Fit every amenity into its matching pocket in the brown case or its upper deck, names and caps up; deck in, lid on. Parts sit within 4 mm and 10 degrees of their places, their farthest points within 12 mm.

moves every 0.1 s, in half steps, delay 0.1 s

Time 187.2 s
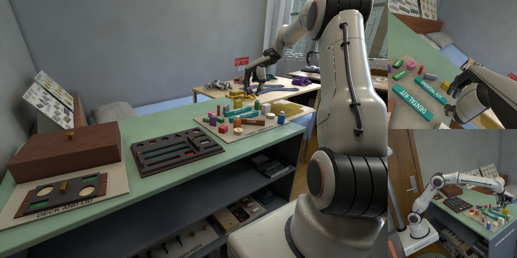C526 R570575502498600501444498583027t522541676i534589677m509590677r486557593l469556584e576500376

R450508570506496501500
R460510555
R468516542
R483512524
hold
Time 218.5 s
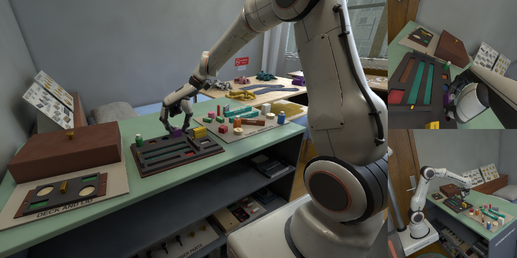C526 R476593437496600500400496503030t521541677i534593678m508592678r486561580l469560572e551488355

Rr500496505l500500504
Rr500497508l500498505
Rr500499505l501497508
Rm500501500r500500503
R502492500r500500503l500500504
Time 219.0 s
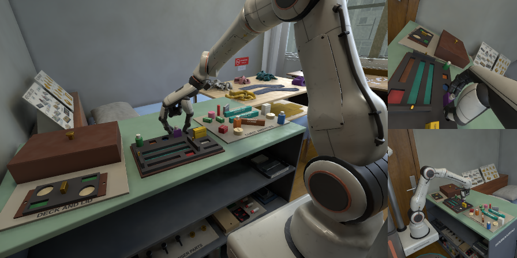C526 R476593437496600500400496503039t521536676i534598678m508597678r486558587l469557580e551488355

R502470500l501500503
R504446504r500500503
R518436520500504500500r500500503
R535440540500506500500t500498500i500501500m500501500r500500503l501499501
R551464563500510500500r500500503
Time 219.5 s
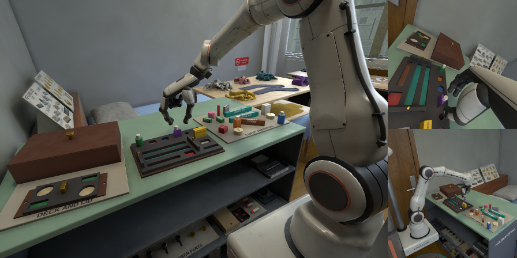C526 R478582440496600500400496505040t521536676i534598678m508598678r486557591l470556584e552487353

R561490574500512500500
R565510579500512498500
R565514579502512498500
R565514579502514500500
R565512579502514500500
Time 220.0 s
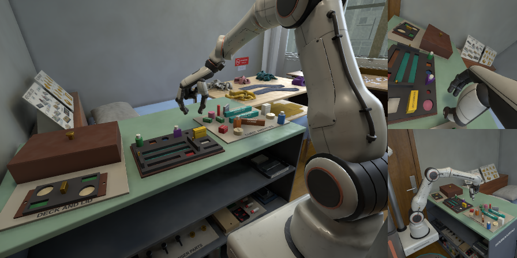C526 R493580458496600500401496514043t521534676i534599678m509599678r486557594l470555584e555491363

R565514579502514498500
R565514577502512498500
R560512572502512500500
R554514564504510500500
R542518550504508500500
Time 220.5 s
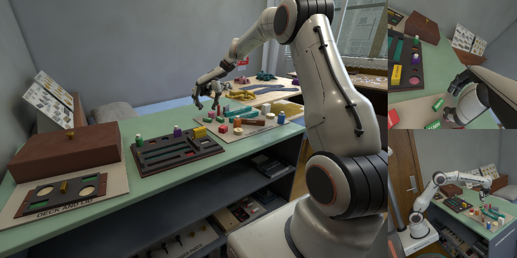C526 R511584481496600501404496527043t521534676i534599678m509599678r486557594l470555584e559500376

R530522535502506498500
R514514519502504498500
hold
hold
hold
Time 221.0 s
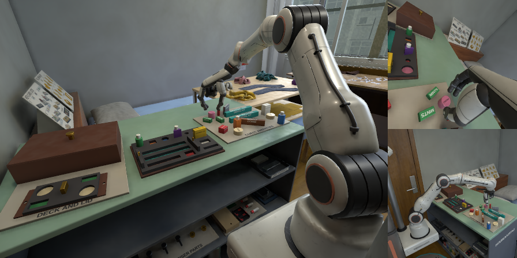C526 R517588488497600502405497530043t521534676i534599678m509599678r486557594l470555584e561505382

R498512496
R497526494t501503500i500497500m500498500
R499532494t501505500i500495500m500495500
R502526496i500495500
R502516498t500504500i500495500m500495500
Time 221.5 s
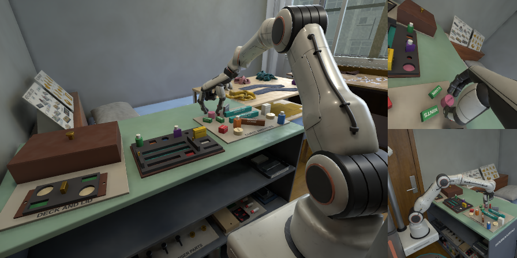C526 R516594488498600502405497530036t521538676i534595678m508595678r486557594l470555584e561505382

R500506498t500504500i500495500m500495500
R500500498i500495500
Rt500499500i500499500m500495500
Rt500503499i499498499m500499499
Rt501508498i499497499m500498499r500500496l500501497
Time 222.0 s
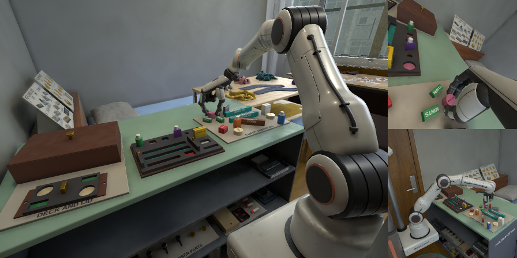C526 R516595488497600502405497530029t521540677i534591678m508591678r486557594l470555584e561505382

Rt501511498i499496499l501500496
Rt501508498i500497499r500500496l501501496
Ri500496499m500497499r500500496l501501496
Ri500495499r500500496
R500494498t500508499i499495499r500501496l500501497
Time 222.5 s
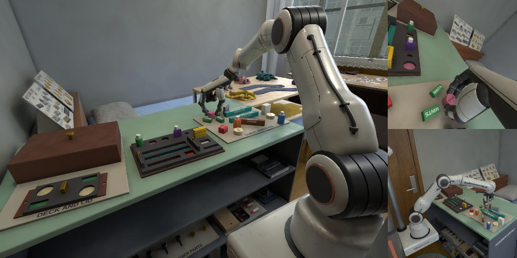C526 R516595488498600502405497530028t522541676i534591678m509591678r486557588l470557579e561505382

R499472494r500501496l500501497
R494448485m500496499r500501496l500501497
R479444458498502498500t501509498r499501496l500501497
R462460428494502497500m500496498r499501497l500501497
R452482409493502495500t501510497i499495498r499501497
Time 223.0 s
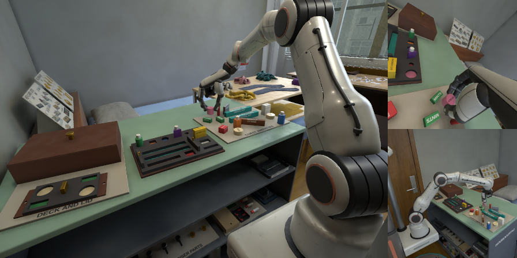C526 R513587482498600501405498531028t521541677i534590678m509591678r486558582l470558574e560501378

R451496405491502495500t501511497i499494498m500495498r500502498l500501498
R451502405491502495500
R454504409491502495500r500502499
R458506416491500495500
R466510429494500497500
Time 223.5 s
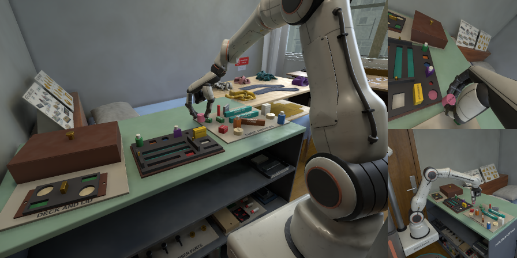C526 R500586456503600494406505533027t521541676i534590678m509590678r486560579l469560572e557490361

R476518450494500499500
R486522469
R494516487498500500500
R500504496
hold
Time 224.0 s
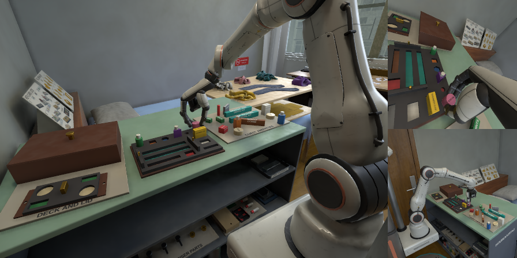C526 R496591447504600491406507533027t521541676i534590678m509590678r486561579l469560572e555487355

hold
R500502502498500500500
R496506502496500500500
R498508502
R500504502
R500500502
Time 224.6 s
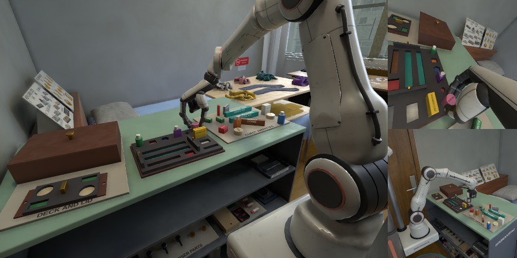C526 R495593448504599489406508533027t521541676i534590678m509590678r486561579l469560572e555488357

R498500502
R500502500506500503500
R502504496511500507500
R503502492511500507500
R505504493511500507500
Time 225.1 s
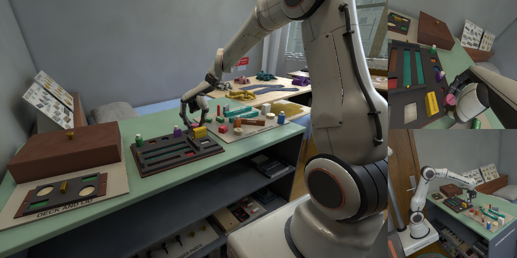C526 R495594448501600494406503533027t521541676i534590678m509590677r486561579l469560572e555488356

R505508493509500507500
R503508494507500505500
R504504496
hold
hold
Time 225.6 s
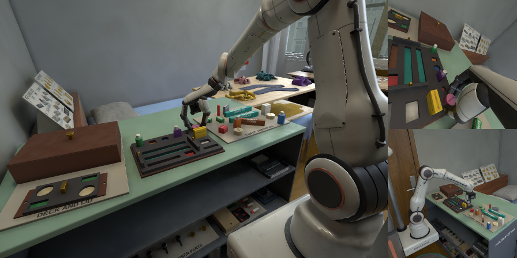C526 R495595447497600500406498533027t521541676i534590678m509590678r486561579l469560572e557486353

hold
Rt500505499i500497500m500498500
R500500498t501500500i500499500m500499500
Rt500499500i500501500m500501500
Rt500498500i500502500m500502500
Rt500498500i500503500m500503500
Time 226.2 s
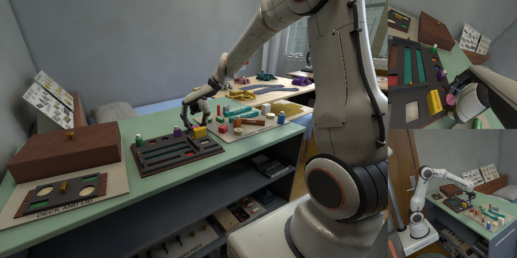C526 R495596447498600500406498533031t522539677i534592678m509592678r486561579l469560572e556486353

Rt500498500i500503500m500503500
Rt500497500i500504500m500504500r500499501l500499501
Rr500499505l501498505
R502492500r500498505l500498504
R504468502m500501500r500498510l501498508
R509444507502502500500i500501500r500499506l500499505
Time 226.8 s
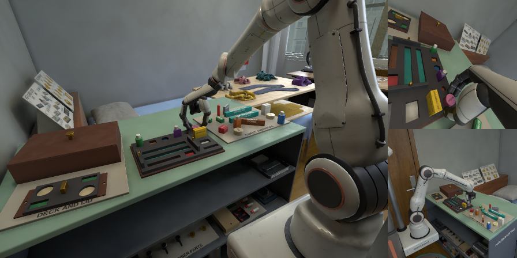C526 R495595447498600500406498533039t521536677i534596678m509596678r486559584l469557576e557486353

R526438531502504500500r500500505l500500504
R545446557500506502500t500503500i500496500m500497500r500499505l501499505
R559466576500508502500t500505500i500494500m500495500l501499504
R566482585500508500500i500494500m500495500
R568492587500508500500t500504500i500494500m500495500
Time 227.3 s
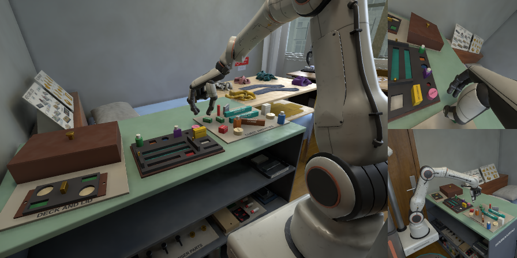C526 R505582461497600501407497538032t522539677i534592678m509593678r486557594l470556584e559486355

R568494587502508500500t500504500m500496500
R566494583502510502500t500504500
R566494587504510502500t500503499i499498499m500498499r500500499l500500499
R566496585504508500500t500501500i499500500m500499500r499500500l501500500
R566496585504508500500i500501500
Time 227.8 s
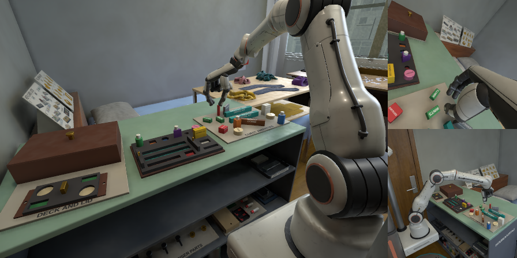C526 R523580485496600502411495545021t522545676i533587678m509588678r486557593l470556584e563495371

R559500580502508500500
R554506570502508500500
R538520550504506500500
R523530530504504500500
R507522511
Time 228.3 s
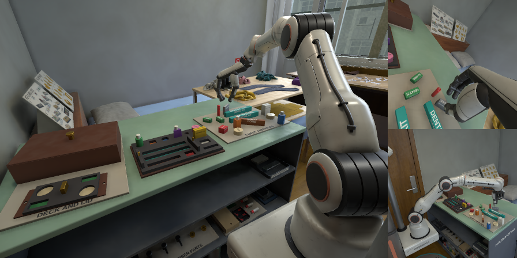C526 R537583503496600503414495550022t522544677i534588678m509588678r485557594l470556585e568509386

R502508502
hold
hold
R498512496
R498528496t499503500i500497500m500497500
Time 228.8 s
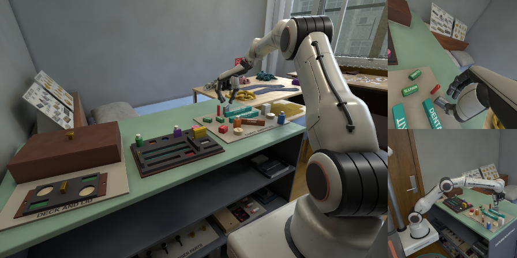C526 R538585504496600504414495551022t522544677i534588678m509588678r485557594l470556585e569510387

R498534496t499505500i500495500m500495500
R500526498i500495500m500495500
R500514496t500505500i500494500m500495500
R500506498t500504500i500494500m500495500
Rt500504500i500494500m500495500
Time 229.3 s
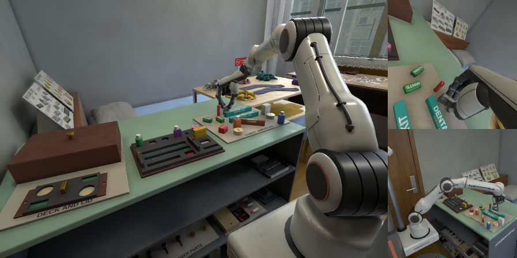C526 R537593504496600504414495551011t521550677i534582678m509582678r485557594l470556585e569511388

R500500498t500502499i499498499m500499499
Rt501507497i499498498m500498498r500501498l500500498
Rt501512496i499496498m500496497r501500496l501500496
Ri499495498
Rr500500496l501501496
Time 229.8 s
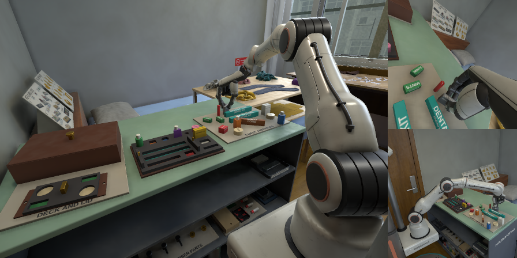C526 R537593504496600504414495551008t521551676i534581678m509581678r486557591l470556582e568511388

Rr500500496l501501496
Rr500500496
R500494498r500501496l500501497
R500470498r500501496l500501497
R499446494500502500500
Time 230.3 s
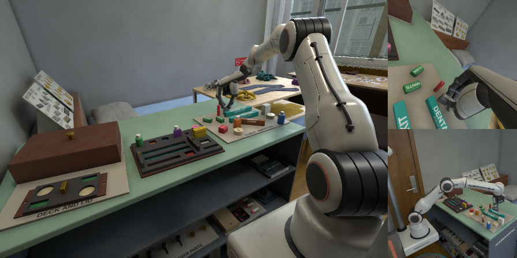C526 R537592504496600504414495551008t521551676i534581678m509581678r486557585l470557577e568511388

R493432473500506500500r499501496l500501497
R484436447498510498500
R473456424496514496500
R470482409496516496500t502510497r500502498l500501498
R467500399496516496500
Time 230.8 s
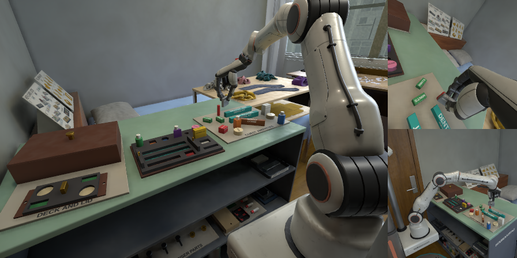C526 R533579492498600502419497558008t521551676i534581678m509581678r486558581l469559573e567499376

R468504397496518496500
R469508399494518497500r499502499
R469506401494516497500
R469506401494518497500
R469506401494518497500
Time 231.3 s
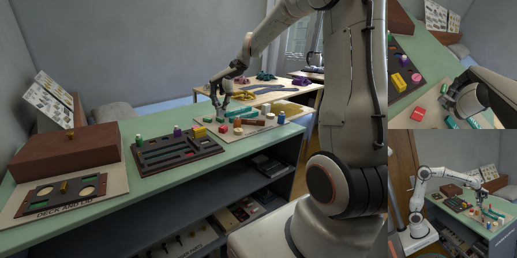C526 R525580464500600499430501571008t521551676i534581678m509581678r485561579l469559572e563484350

R469508401494516497500
R469506401494516497500
R471506401494518499500
R471506401494518499500
R471508403494518499500
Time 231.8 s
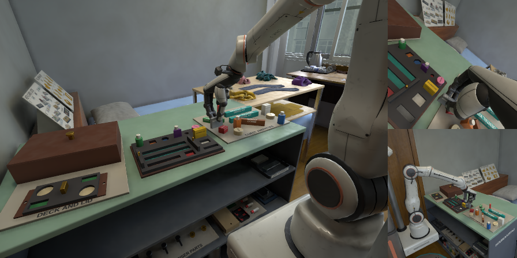C526 R516583437501600495444505582008t521551676i534581678m509581678r485561579l469559572e565479327

R471508407494516499500
R475508418494514499500
R478510432494512499500
R484518451494510499500
R491522471
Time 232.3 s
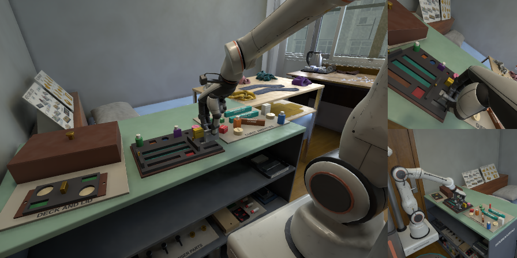C526 R509586415501600491456508589008t521551676i534581678m509581678r485561579l469559572e571479310

R496516486496502500500
hold
R500500500
hold
hold
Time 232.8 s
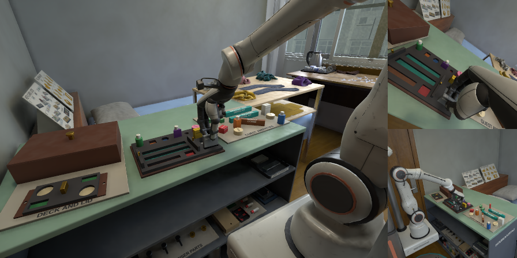C526 R508588412501599489457510590008t521551676i534581678m509581678r485561579l469559572e572480309

R502504504
R503508506500498502500
R502508504
R502506502
R502502504
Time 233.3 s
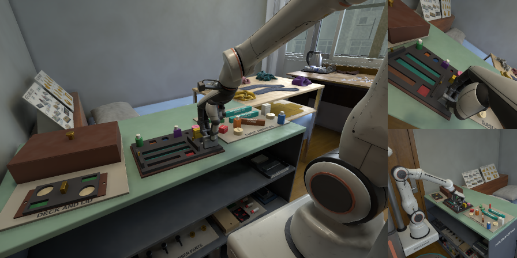C526 R509590413500599489456510589008t521551676i534581678m509581678r485561579l469559572e571479311

R503500506502500500500
R502502502508500501500
R503504494514500502500
R503506490516500502500
R503510488514500500500
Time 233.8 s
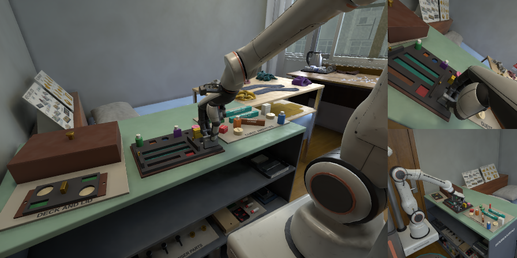C526 R509591414499600496456503590008t522551676i534581678m509580677r485561579l469559572e572480309

R503514490512500501500
R501514492510500501500
R500504496506500501500
R500500498
hold
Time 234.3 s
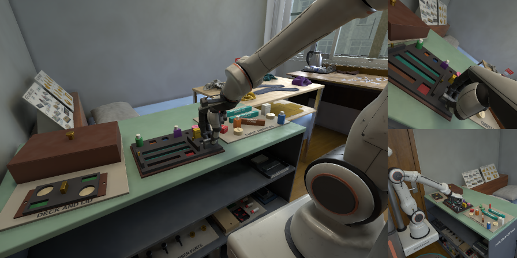C526 R509593412498600505456495590008t521551676i534581678m509581678r485561579l469559572e576481304

hold
hold
hold
R502500502
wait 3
R500500500t500505499i500498499m500498499
Rt500501500i500499500m500499500
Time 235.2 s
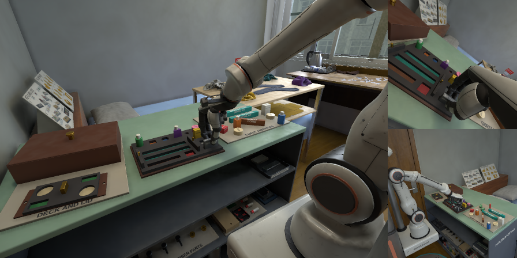C526 R509593412498600505456495590008t521551676i534581678m509581678r485561579l469559572e575480305

Rt500499500i500501500m500501500
Rt500499500i500502500m500502500
Rt500498500i500503500m500503500
Rt500497500i500503500m500503500
Ri500503500m500503500
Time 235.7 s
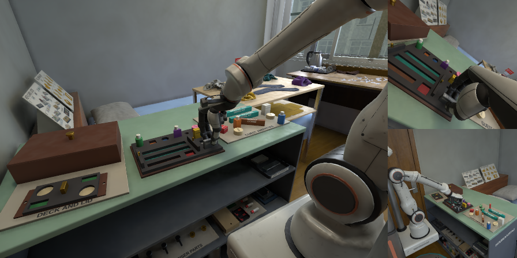C526 R509593412498600505456495590013t521549676i534584678m509583678r485561579l469559572e575480305

Ri500503500m500503500r500498506l501498505
R502496500r500498505l500498504
R504474502r501497510l500497508
R509450509t500499500r501500506l500499503
R527444529500498500500r500500505l502497505
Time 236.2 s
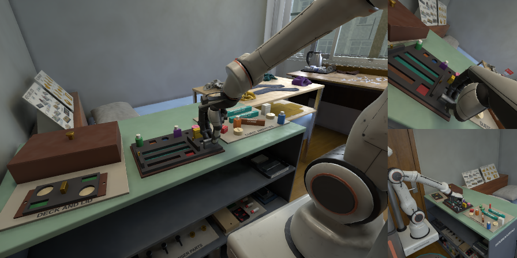C526 R509590413498600505456495590019t521546676i534587678m509587678r486558587l469556578e576481303

R548454551t500497500i500503500m500503500r500500503l502498504
R564472567t500492500i500507500m500508500r499500503
R571488573500498500500t500493500r500500503l500500502
R573498572r500499502l500501502
R575498572
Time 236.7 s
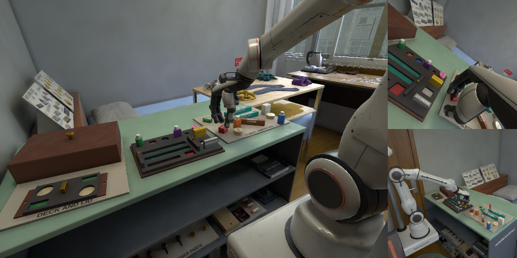C526 R524581428498600504455495589033t521539676i534593678m509594678r486558593l470554583e571480305

R575498572500498498500r500499501
R575498574
R573500574502498498500
R573500572
R573498572
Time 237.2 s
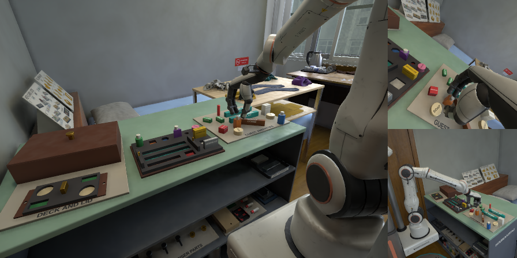C526 R544581448498600504453496588034t521538676i534594678m509595678r486557594l470555584e567479322

R573498572502498500500
R573498572
R573498572
R572498570502500498500
R573498572502498498500
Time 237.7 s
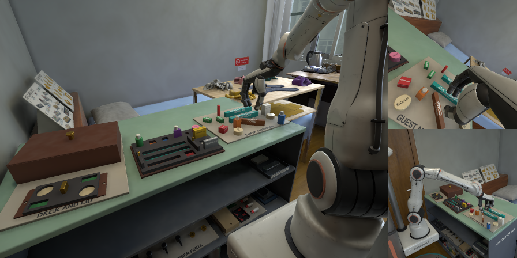C526 R563580468498600504452496588034t521538676i534594678m509595678r486557594l470555584e570482342

R570498571
R570498571
R566498565502500498500
R559500558
R545508543502500500500
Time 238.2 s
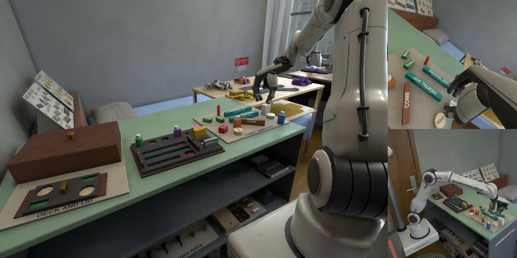C526 R582580487499600503450497587034t521538676i534594678m509595678r486557594l470555584e578490361

R532516531
R516512514
hold
hold
hold
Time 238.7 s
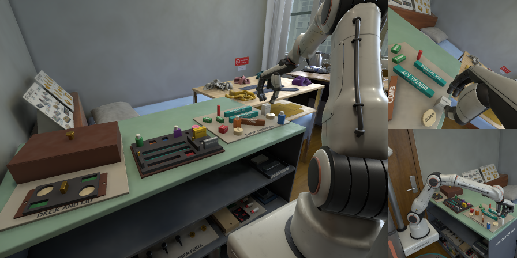C526 R588583493498600504450496587034t521538676i534594678m509595678r486557594l470555584e582495369

hold
hold
hold
R498496496
hold
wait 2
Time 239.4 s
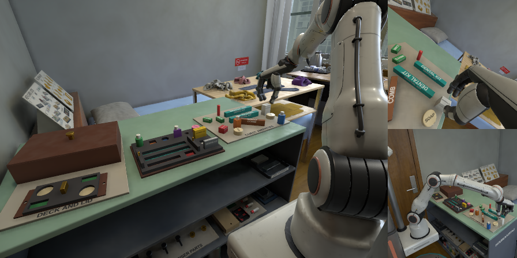C526 R588583493499600504450496587034t521538676i534594678m509595678r486557594l470555584e581495368

R500512496500496500500
R500524496t500502500i500497500m500497500
R500528496500498500500t500504500i500495500m500495500
R500522496i500495500
R500514498t500504500i500494500m500495500
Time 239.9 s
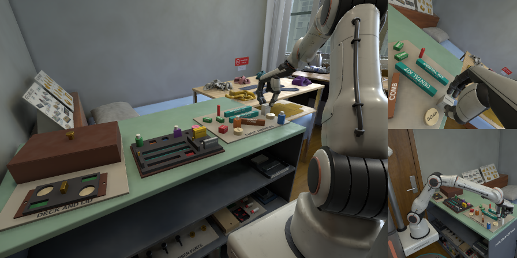C526 R588588493499600504449496586028t521541676i534590678m509591678r486557594l470555584e582496369

R500506498t500504500i500495500m500495500
Ri500494500m500495500
Rt500501500i499498500m500499500
Rt501505499i499497499m499498499r500500498l500501499
Rt501510497i499496498m499497498r500500496l501500496
Rt501512497i499495498m499496498r500500496l501501496
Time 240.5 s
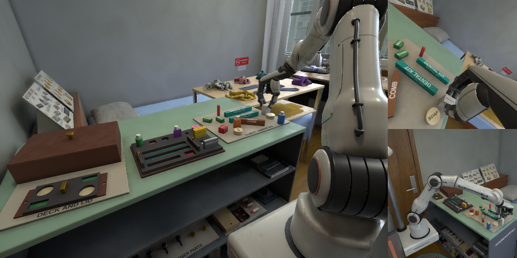C526 R588589493499600504449496586023t521542677i534586679m509587678r486557593l470555584e582496370

Rt501512497i499494498m500494498r500500496l501501496
Ri499493498r500500496l501501496
Rr500500496
R498494498r500501496l500501497
R498472498r500501496l500501497
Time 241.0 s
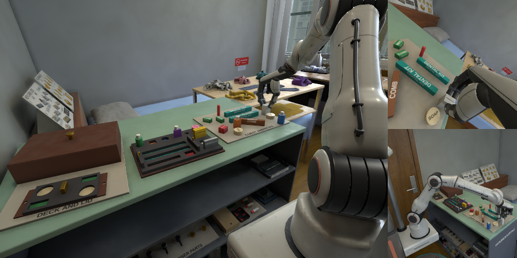C526 R588589493499600504449496586021t521544676i534586678m509587678r486557587l470557578e582496370

R496444496
R484424484r499501496l500501497
R466424470498502500500
R445438454
R429460444496502498500r500502498l500501499
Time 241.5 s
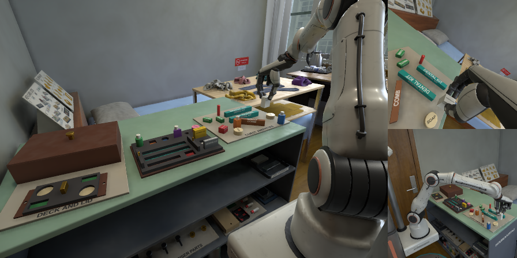C526 R584576490499600504449496586021t521544676i534585678m509587678r486558581l469558574e579492364

R422480436494504499500
R420490434
R420496433494502501500r499502499
R420498433494504501500
R420498434494504501500
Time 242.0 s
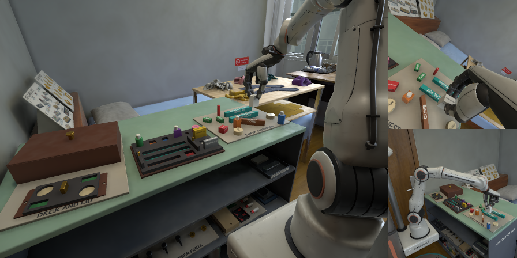C526 R564570473499600501452499588021t521544676i534585678m509587678r486560580l469559573e571483347

R422498434496502500500
R420498434496502500500
R420498433494504501500
R420498434494504501500
R422498436496502500500
